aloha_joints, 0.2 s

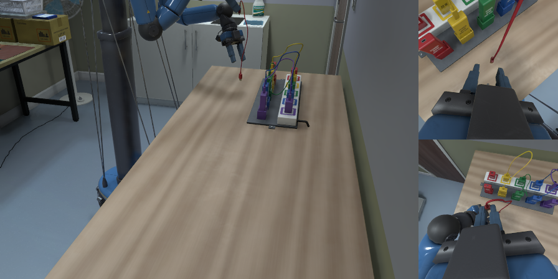R joints -37 4 139 -8 -104 7, 437 14 1200, 58 27 -77, 42 -91 0, 12. L joints -19 -8 111 16 -73 -29, 451 28 981, 38 -41 -83, -73 -68 0, 40. Torso joints 835. Base. Camera 732 -1623 1478, -21 85 -48, 97 24 0
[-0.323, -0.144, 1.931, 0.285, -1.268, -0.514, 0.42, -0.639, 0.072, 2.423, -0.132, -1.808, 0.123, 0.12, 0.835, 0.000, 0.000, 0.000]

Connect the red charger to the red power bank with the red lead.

[-0.279, -0.096, 1.870, 0.379, -1.327, -0.709, 0.42, -0.639, 0.072, 2.423, -0.132, -1.808, 0.123, 0.00, 0.835, 0.000, 0.000, 0.000]
